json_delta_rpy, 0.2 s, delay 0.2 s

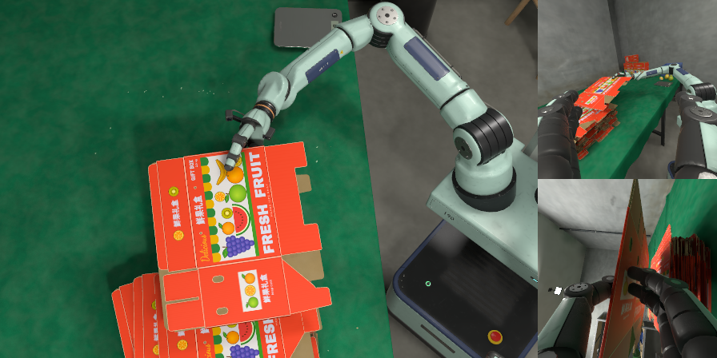R 607 -601 275, 94 32 12, 12 2 -99, 0, tips 0 -12 176, 15 8 176, -15 11 177. L 546 118 421, -11 -99 -8, -99 12 -8, 152, tips 0 92 177, 15 -91 178, -15 -91 178. Camera 1142 10 1628, -37 -34 -87, -68 73 1

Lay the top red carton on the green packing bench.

{"right": {"position": {"x": -41.3, "y": -23.3, "z": -1.8}, "index": {"index_x": 0.0, "index_y": 1.1, "index_z": 0.3}}, "left": {"position": {"x": 0.0, "y": -0.1, "z": 0.0}}}
